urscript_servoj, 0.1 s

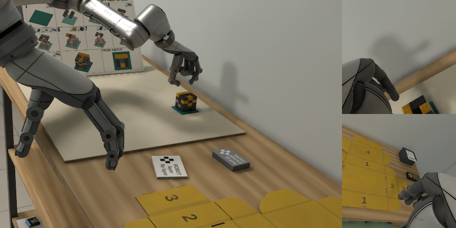R joints 62 110 -49 117 -86 61 -148, 493 -400 280, 0 0 -100, 100 0 0, 104, tips 9 -10 133, 25 112 135, 7 113 135, -11 113 131. L joints 52 78 -63 109 44 -66 89, 679 453 90, 7 -5 -100, -84 -53 -3, 19, tips 16 -26 122, 17 -75 123, 7 -47 80, -11 -44 71. Torso joints 669. Base. Camera 619 -997 598, 2 92 -39, 100 2 8
servoj([1.0747, 1.9198, -0.8488, 2.0482, -1.5019, 1.0594, -2.5823]) # right
rq_move(0) # right
set_thumb([0.009, -0.010, 0.133]) # right
set_index([0.025, 0.112, 0.135]) # right
set_middle([0.007, 0.113, 0.135]) # right
set_ring([-0.011, 0.113, 0.131]) # right
servoj([0.9025, 1.3678, -1.0977, 1.8974, 0.7675, -1.1527, 1.5524]) # left
rq_move(209) # left
set_thumb([0.016, -0.026, 0.122]) # left
set_index([0.017, -0.075, 0.123]) # left
set_middle([0.007, -0.047, 0.080]) # left
set_ring([-0.011, -0.044, 0.071]) # left
set_torso([0.669])
set_base([0.000, 0.000, 0.0000])

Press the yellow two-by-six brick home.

servoj([1.0741, 1.9199, -0.8492, 2.0487, -1.5024, 1.0585, -2.5819]) # right
servoj([0.9032, 1.3688, -1.0970, 1.8988, 0.7683, -1.1541, 1.5520]) # left
rq_move(206) # left
set_thumb([0.016, -0.024, 0.122]) # left
set_index([0.017, -0.077, 0.123]) # left
set_base([0.000, 0.000, -0.0003])
